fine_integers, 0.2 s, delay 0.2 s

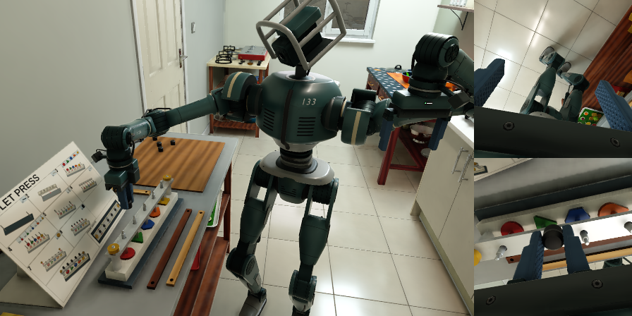R 540 -342 161, 0 1 -100, -96 -27 0, 24. L 336 350 424, 0 0 -100, 50 -86 0, 110. Base. Camera 1129 290 740, -80 -38 -47, -44 90 3
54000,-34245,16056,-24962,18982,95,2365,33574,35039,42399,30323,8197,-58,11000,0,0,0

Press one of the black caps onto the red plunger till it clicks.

60929,-29718,16683,-24909,19049,-36,0,33560,35071,42418,30317,8194,-67,11000,16,10,-1
